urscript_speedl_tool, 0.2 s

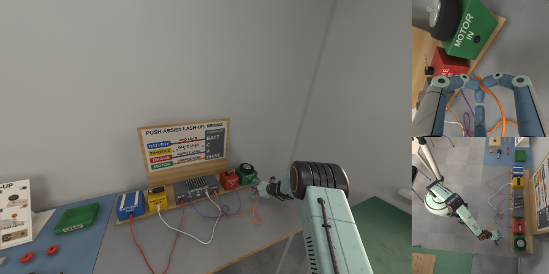R 308 658 682, -30 65 70, 26 76 -60, 9, tips 0 -10 130, 12 6 133, -12 5 133. Base. Head -19 23. Camera 739, 0 39 92, 100 0 0

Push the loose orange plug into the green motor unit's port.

speedl(in_tool([0.178, -0.032, 0.109, 0.26, 0.21, 0.20]), a=5)
rq_move(255)
set_thumb([0.000, -0.005, 0.007])
set_index([0.000, 0.000, 0.000])
set_middle([0.002, 0.005, 0.000])
set_base([0.000, 0.000, 0.00])
set_head([0.00, 0.00])
